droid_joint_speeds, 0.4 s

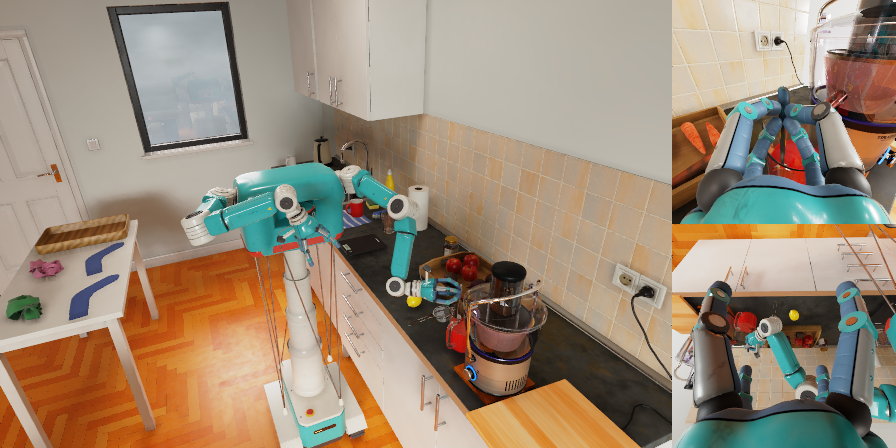R joints 90 39 -58 96 104 -80 -57, 433 -6 394, 0 43 -90, -70 65 31, 126, tips 0 -73 123, 72 0 123, 0 72 123, -72 0 123. L joints 82 34 -127 72 -156 96 99, 621 420 204, 62 78 4, 53 -46 71, 9, tips 0 10 121, 13 0 123, 0 -12 122, -8 0 120. Torso joints 607. Base. Camera 1600 -344 1046, -86 29 -43, 35 93 -6

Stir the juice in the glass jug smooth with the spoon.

[0.00, 0.00, 0.00, 0.00, 0.00, 0.00, 0.00, 0.00, 0.000, 0.000, 0.000, 0.000, 0.000, 0.000, 0.000, 0.000, 0.000, 0.000, 0.000, 0.000, 0.00, -0.02, 0.04, -0.02, 0.02, -0.02, 0.01, 1.00, 0.000, 0.000, 0.000, 0.000, 0.000, 0.000, 0.000, 0.000, 0.000, 0.000, 0.000, 0.000, 0.000, 0.000, 0.000, 0.000]
